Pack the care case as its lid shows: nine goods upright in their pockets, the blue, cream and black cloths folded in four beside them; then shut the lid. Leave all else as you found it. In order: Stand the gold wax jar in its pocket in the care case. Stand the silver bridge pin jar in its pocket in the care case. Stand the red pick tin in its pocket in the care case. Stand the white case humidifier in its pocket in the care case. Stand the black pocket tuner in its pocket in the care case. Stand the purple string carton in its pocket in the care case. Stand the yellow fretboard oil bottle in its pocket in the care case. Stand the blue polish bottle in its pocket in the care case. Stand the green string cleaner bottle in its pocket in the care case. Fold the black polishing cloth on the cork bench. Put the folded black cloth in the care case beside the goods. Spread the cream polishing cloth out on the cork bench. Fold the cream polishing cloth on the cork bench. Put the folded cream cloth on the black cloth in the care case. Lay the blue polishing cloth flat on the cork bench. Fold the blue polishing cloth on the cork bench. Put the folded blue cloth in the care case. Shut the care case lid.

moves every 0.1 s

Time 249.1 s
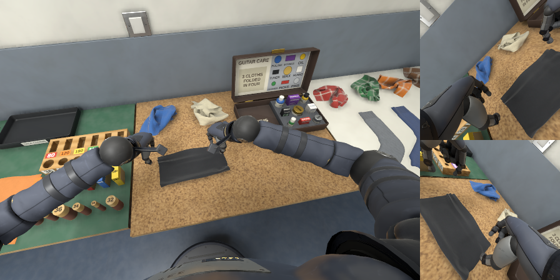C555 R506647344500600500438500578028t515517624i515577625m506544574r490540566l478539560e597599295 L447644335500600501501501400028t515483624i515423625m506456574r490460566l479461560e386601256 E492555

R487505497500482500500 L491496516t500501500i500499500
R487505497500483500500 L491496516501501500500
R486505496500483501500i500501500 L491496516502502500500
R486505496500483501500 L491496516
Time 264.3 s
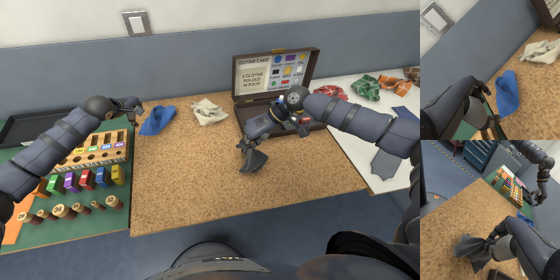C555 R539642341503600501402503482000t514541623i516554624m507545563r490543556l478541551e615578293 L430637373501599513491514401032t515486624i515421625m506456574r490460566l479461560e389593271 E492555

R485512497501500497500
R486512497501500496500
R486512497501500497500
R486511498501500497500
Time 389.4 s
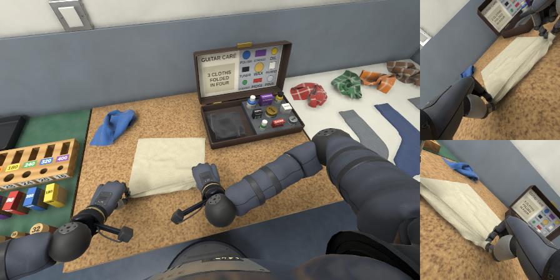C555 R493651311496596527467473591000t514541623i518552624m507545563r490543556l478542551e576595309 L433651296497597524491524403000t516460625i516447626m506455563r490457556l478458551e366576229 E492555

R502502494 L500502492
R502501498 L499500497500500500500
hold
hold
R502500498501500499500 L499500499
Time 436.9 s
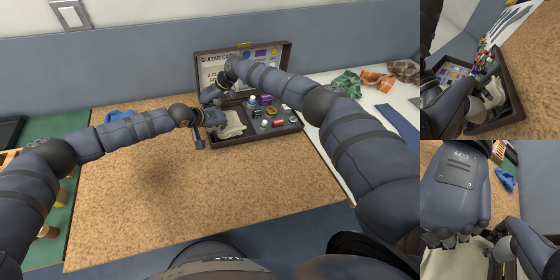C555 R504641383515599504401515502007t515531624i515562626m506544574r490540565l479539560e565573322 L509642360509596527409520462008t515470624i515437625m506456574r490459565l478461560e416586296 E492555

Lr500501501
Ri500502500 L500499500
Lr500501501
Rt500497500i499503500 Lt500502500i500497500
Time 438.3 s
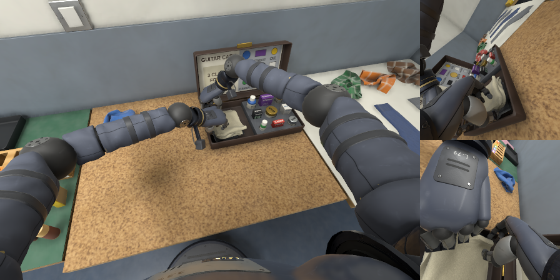C555 R504641383515599503401515502015t515526624i515568625m506544574r490540566l479539560e565573322 L509641359509596527409519462015t515474624i515432625m506456575r490460566l478461560e416586296 E492555

R500487500500500502500t501497500i500503500 L499487500499500502500t500502500i499498500
R501479500499501504500t500497500 L499478499499500503500
R503475499499501504500t500497500i500503500e513488501 L497474498499499503500t500503500i499497500
R508476497499504504500 L490476496498495502500i500498500
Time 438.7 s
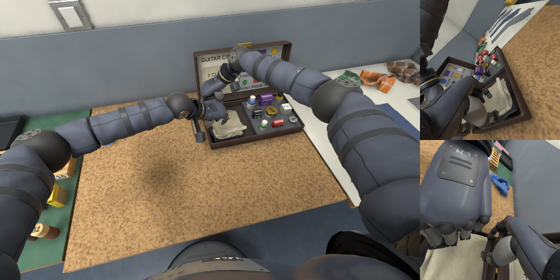C555 R504632383510599503401510503020t515523624i516571625m506544574r490540566l479539560e569570322 L507632359505597526409515461019t515477624i515430625m506456575r490460566l478461560e415581298 E492555

R512479496499507504500t500498500i499502500 L482481494496491500500t500503500i500497500
R515482495499509504500 L478484492495489499500i500498500
R515481495500510504500t500498500i500502500 L477483492495488499500t500502500i500498500
R516482495500510504500t500498500 L478483492495488499500e481492493
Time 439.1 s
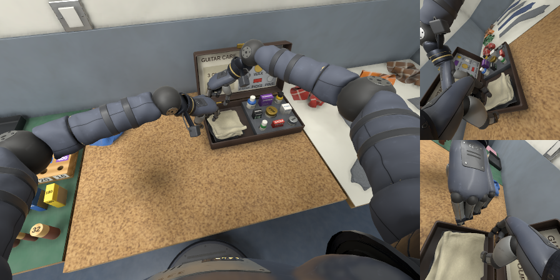C555 R510624381505600501402504517022t515521624i515573625m506544574r490540566l479539560e581566320 L498625355503598519417513445023t514479624i515427626m506456575r490460566l478461560e407579295 E492555

R515482496499509504500t500498500i500502500 L479484492495489499500t500502500i500498500e483491494
R512486497499507503500 L483487494496491499500i500499500
R509490497500505502500 L487491496497494499500
R505495498 L493495498
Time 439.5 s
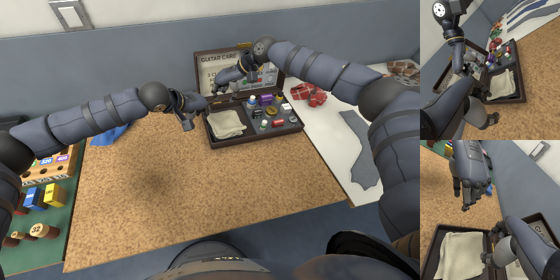C555 R515619379501600501404501526024t515520624i515574625m506544574r490540566l479539560e590564317 L491620353502599515424512436025t514481624i515426626m506456575r490460566l478461560e401576293 E492555

R502498500500501501500
hold
hold
R499500497500501500500 L491500500499496500500
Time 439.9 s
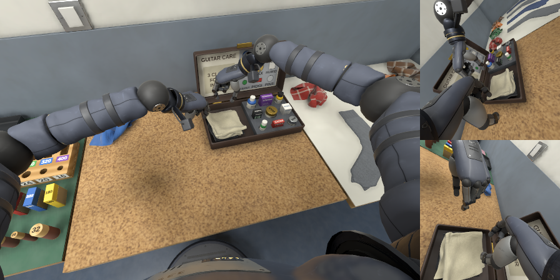C555 R515618379500600500404500527024t515520624i515574625m506544574r490540566l479539560e591564316 L491620353502599514425511435025t514481624i515426626m506456575r490460566l478461560e401576293 E492555

R500499495500503500500 L481500500499492500500i500499500
R500497492500505500500 L469500499498488499500
R500496491500506500500t500499500 L461500499497485499500t501501500
R500497490500506500500e510493496 L457500499496483499500
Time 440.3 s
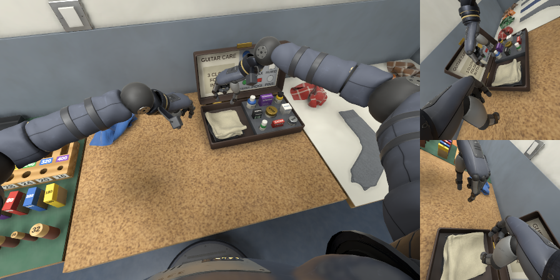C555 R515617376500600500406500534025t515519624i515574625m506544574r490540566l479539560e594563315 L477620353501599511439509422026t515481624i515425626m506456575r490460566l478461560e394576287 E492555

R501497490500507500500e510492496 L456500500497482500500i500499500
R501497489500507500500e510492496 L457500500497483500500t500501500
R501497489500507500500i500501500 L457500499496483499500t500501500i500499500
R501497490500507500500 L457500499496483499500e482493482
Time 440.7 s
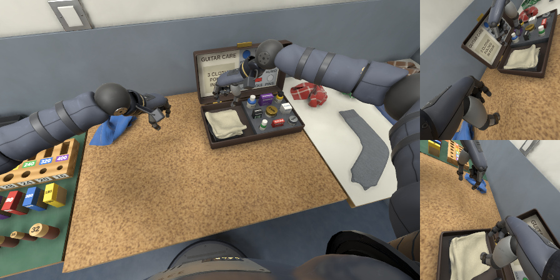C555 R515616372500600500410500543025t515519624i515575625m506544574r490540566l479539560e598559313 L458619353500600506461506408027t515482624i515424626m506456575r490460566l478461560e385575279 E492555

R500497490500507500500 L457500500497483500500t500501500i500499500
R500497489500506500500 L457500500497483500500
R500497489499506500500 L457500500497483499500t500501500i500499500
R501496490498508501500 L457501501497483499500
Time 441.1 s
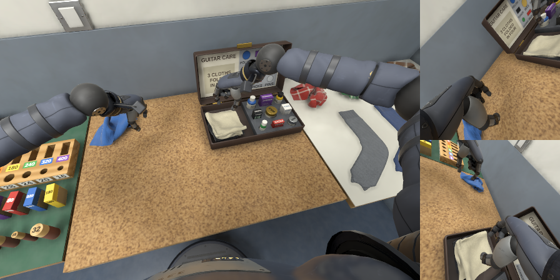C555 R515615367500600500415500552026t515519624i515575625m506544574r490540566l479539560e601558311 L440620353500600502485502401028t515483624i515423626m506456575r490460566l478461560e378573272 E492555

R500497490497509502500 L457504501497483500500
R499497489496510504500 L457507502499482500500
R498497488494511506500 L457509503500482500500t500501500e491496487
R498497488493512507500 L458510503500483501500
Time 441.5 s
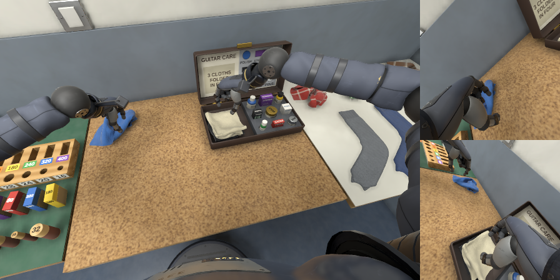C555 R514613362492599493424498565026t515519624i515575625m506544574r490540566l479539560e605557309 L421623353501600500511500401029t515483624i515423626m506456575r490460566l478461560e374572265 E492555

R498497488493512507500 L457509504500483501500
R498496488493512507500 L457509503500483500500
R498496488493512507500 L457510503500482500500t500501500i500499500
R498496488493512507500 L457510503500482501500
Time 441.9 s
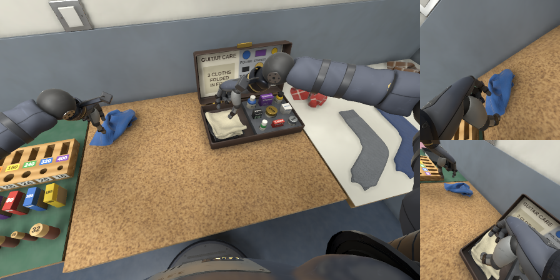C555 R513612357480597486437498578026t515519624i515575625m506544574r490540566l479539560e608558306 L403627355501600500536500407030t515484624i515422626m506456575r490460566l478461560e372572261 E492555

R498497488493512507500 L458511503500483501500
R498498489493512508500 L464514504500485500500
R497498490493511510500 L472519503500487500500
R496497490493511511500 L480525503500489500500
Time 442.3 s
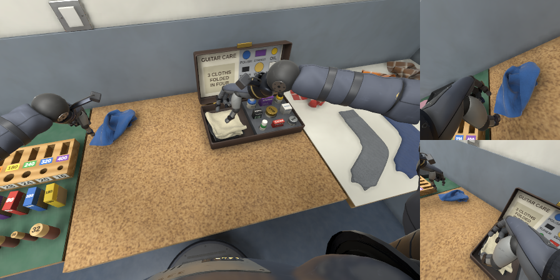C555 R511610352465592481451499587026t515519624i515575625m506544574r490540566l479539560e611560303 L389634356501600500555499417030t515484624i515422626m506456575r490460566l478461560e372574261 E492555

R496498491494511511500 L484527503500491501500e505507505
R496499493495509510500 L489523502500493501500
R497499494496506507500 L493516501500495500500
R498499497498503504500 L496509500500497500500
